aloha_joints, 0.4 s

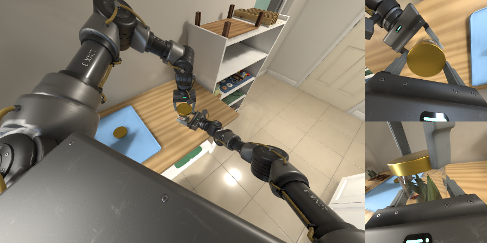R joints 55 -9 -108 41 21 32 -109, 552 242 136, 9 99 -6, 100 -9 0, 82. L joints 108 23 -130 96 -55 12 -170, 552 231 203, 1 -1 -100, -48 88 -1, 90. Torso joints 885. Base. Head 26 53. Camera 117 32 722, 54 26 -80, 43 -90 0
[1.876, 0.408, -2.273, 1.681, -0.963, 0.214, -2.966, 0.82, 0.956, -0.148, -1.886, 0.707, 0.371, 0.563, -1.898, 0.74, 0.885, 0.000, 0.000, 0.000, 0.449, 0.934]

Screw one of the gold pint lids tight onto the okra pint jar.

[1.879, 0.401, -2.279, 1.678, -0.964, 0.222, -2.996, 0.68, 0.955, -0.191, -1.872, 0.583, 0.346, 0.724, -1.881, 0.64, 0.885, 0.000, 0.000, 0.000, 0.448, 0.933]
